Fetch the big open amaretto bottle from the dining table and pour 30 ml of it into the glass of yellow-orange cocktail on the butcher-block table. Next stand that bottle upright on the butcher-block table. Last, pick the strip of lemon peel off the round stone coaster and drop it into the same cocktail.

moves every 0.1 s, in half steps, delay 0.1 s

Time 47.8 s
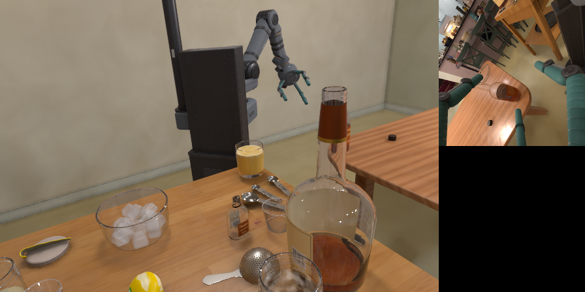C523 R591591605514546412401511490128e560502647

R571568512473488502500
R578570487478490503500
R580568474482490503500
R582566467484490503500
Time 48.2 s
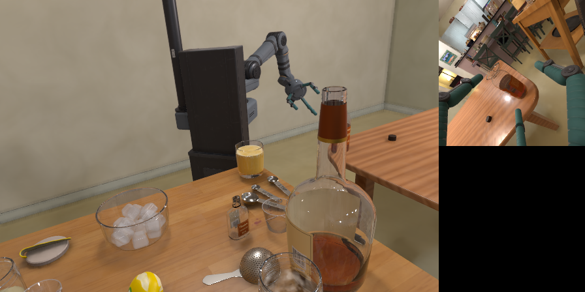C523 R605606607520527406402506481128e573528661

R580566467484490501500
R576562469484492501500
R569554473486492502500
R554540477490494501500
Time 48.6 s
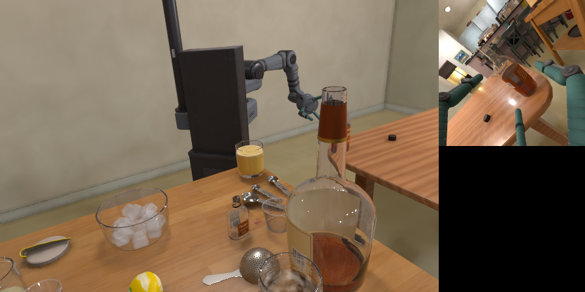C523 R621620601525514404403502475128e584552658

R537526483494496502500
R520514490498496501500
hold
hold
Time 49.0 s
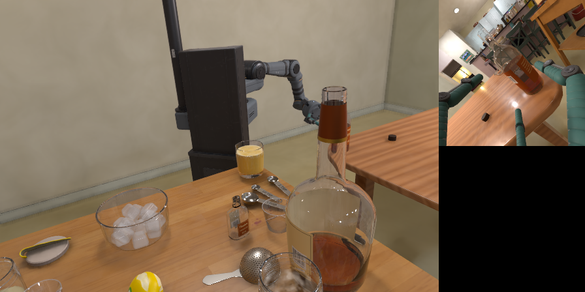C523 R627625598527510404404500473128e587564654

hold
R503502482
R506506465
R507510448
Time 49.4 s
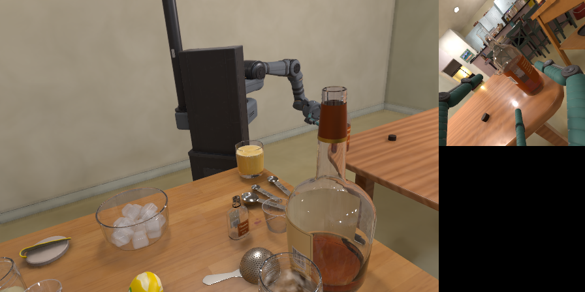C523 R628625596528510404404500472128e588563653

R509510441
R510508443
R510508451
R511508459
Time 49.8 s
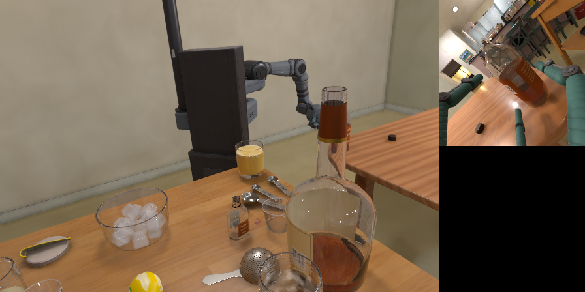C523 R630627584528510404404501472128e594563646

R510506464
R510506465
R510506465
R511506467
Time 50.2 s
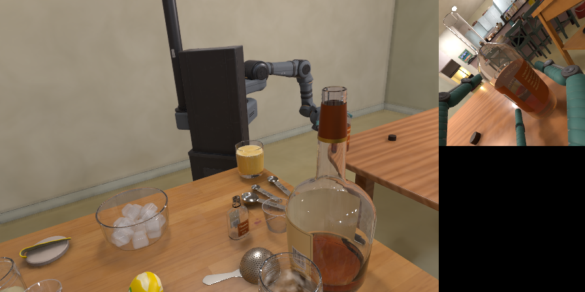C523 R632629576527511404404501472128e598563641

R508506472
R504502484
R501500496
hold
